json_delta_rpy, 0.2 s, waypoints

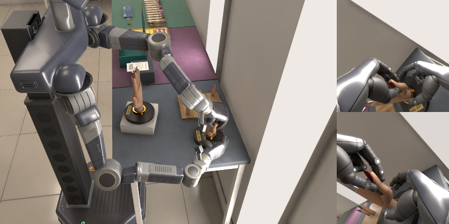R 574 -120 83, -3 100 -6, 100 3 0, 55, tips 15 12 124, 24 82 126, 6 82 125, -10 41 66, -21 39 60. L 578 -132 143, -2 32 -95, -100 -5 0, 8, tips 13 -33 124, 24 -56 126, 5 -55 124, -11 -43 56, -22 -42 51. Base. Camera 370 -1003 1046, 2 73 -69, 100 -2 0

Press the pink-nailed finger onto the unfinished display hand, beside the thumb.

{"right": {"position": {"x": 1.0, "y": -32.8, "z": 6.0}, "thumb": {"thumb_x": 0.1, "thumb_y": 0.1, "thumb_z": 0.0}, "index": {"index_x": 0.8, "index_y": 0.3, "index_z": 0.2}, "middle": {"middle_x": 0.0, "middle_y": 0.1, "middle_z": 0.0}, "ring": {"ring_x": -0.1, "ring_y": 0.0, "ring_z": -0.7}, "little": {"little_x": 0.4, "little_y": 0.5, "little_z": -0.8}}, "left": {"position": {"x": 0.0, "y": -0.4, "z": 0.2}, "rotation": {"roll": 0.1, "pitch": 0.1, "yaw": 0.0}, "grip": 0.00, "thumb": {"thumb_x": 3.7, "thumb_y": -23.8, "thumb_z": -8.9}, "index": {"index_x": -2.6, "index_y": 12.2, "index_z": -4.9}, "middle": {"middle_x": 0.3, "middle_y": 10.4, "middle_z": -5.6}, "ring": {"ring_x": -0.2, "ring_y": -0.3, "ring_z": -0.2}, "little": {"little_x": 0.7, "little_y": 0.8, "little_z": 0.8}}, "base": {"forward": 0.1, "left": 0.0, "turn_left": 0.0}}
